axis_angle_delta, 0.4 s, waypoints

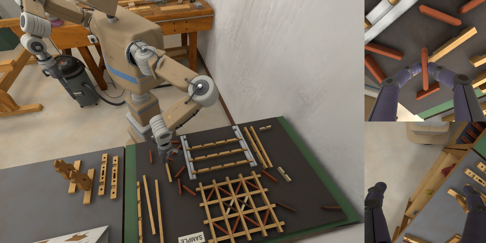R 345 -24 338, 0 0 -100, 0 100 0, 126, tips 0 -74 146, 0 74 147. L 156 506 86, 0 -1 -100, 88 47 0, 3, tips 0 9 145, 0 -10 146. Base. Camera 325 856 881, -38 -48 -79, -75 67 -4

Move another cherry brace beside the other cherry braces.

right position: 0.0 0.0 0.0; rotation: -0.61 -0.79 0.07 0.1
left position: -4.0 2.8 -1.9; rotation: 0.74 0.00 -0.67 0.8; gripper: 0.0; thumb: 0.0 -2.6 -1.5; index: 0.0 4.1 -3.0
base: 0.0 0.0 0.0
